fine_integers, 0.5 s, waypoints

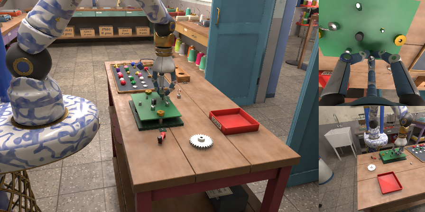R 478 125 921, 0 1 -100, 43 90 1, 10, tips 0 -14 146, 9 6 146, -13 7 146. Base. Camera 219 -740 1300, 25 87 -44, 96 -27 2
47809,12545,92108,-6905,-30623,-151,1020,0,-1413,14631,912,556,14574,-1286,668,14601,0,0,0

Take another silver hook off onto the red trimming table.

47786,12511,92720,-6904,-30621,-141,0,0,-741,14261,239,168,14200,-391,71,14108,5,4,1
